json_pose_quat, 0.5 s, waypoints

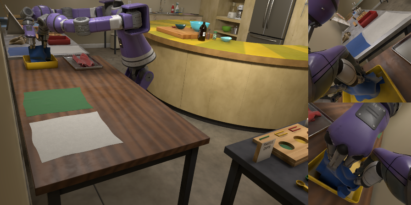R 590 -232 997, 7 -10 -99, 2 99 -10, 0, tips 16 35 125, 25 48 125, 6 50 125, -10 43 56. L 510 -229 1002, 7 -10 -99, 3 99 -10, 0, tips 12 -35 124, 23 -48 125, 6 -50 126, -10 -43 56. Base. Camera 818 1606 1409, -52 -75 -41, -84 54 8
{"right": {"position": [0.590, -0.232, 0.997], "rotation": [0.035, 0.010, 0.998, -0.050], "gripper": 0.000, "thumb": [0.016, 0.035, 0.125], "index": [0.025, 0.048, 0.125], "middle": [0.006, 0.050, 0.125], "ring": [-0.010, 0.043, 0.056]}, "left": {"position": [0.510, -0.229, 1.002], "rotation": [0.035, 0.011, 0.998, -0.052], "gripper": 0.000, "thumb": [0.012, -0.035, 0.124], "index": [0.023, -0.048, 0.125], "middle": [0.006, -0.050, 0.126], "ring": [-0.010, -0.043, 0.056]}, "base": [0.000, 0.000, 0.000]}

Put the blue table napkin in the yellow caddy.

{"right": {"position": [0.591, -0.191, 0.955], "rotation": [0.029, 0.009, 0.995, -0.097], "thumb": [0.016, 0.051, 0.120], "index": [0.022, 0.041, 0.122], "middle": [0.006, 0.045, 0.122]}, "left": {"position": [0.511, -0.189, 0.960], "rotation": [0.029, 0.009, 0.995, -0.099], "thumb": [0.016, -0.048, 0.120], "index": [0.022, -0.045, 0.124], "middle": [0.005, -0.044, 0.122], "ring": [-0.010, -0.042, 0.056]}}
